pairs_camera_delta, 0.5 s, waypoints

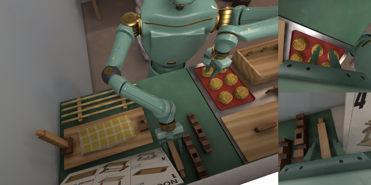R 152 260 667, 26 93 26, -96 28 -8, 50. L 351 -97 752, 8 55 83, -41 -74 52, 30. Base. Camera 731, -9 -53 -84

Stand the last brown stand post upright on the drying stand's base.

R: position x=+0 y=+0 z=+0 grip=-50 | L: position x=+0 y=+0 z=+0 | base forward=+0 left=+0 turn_left=+0.0
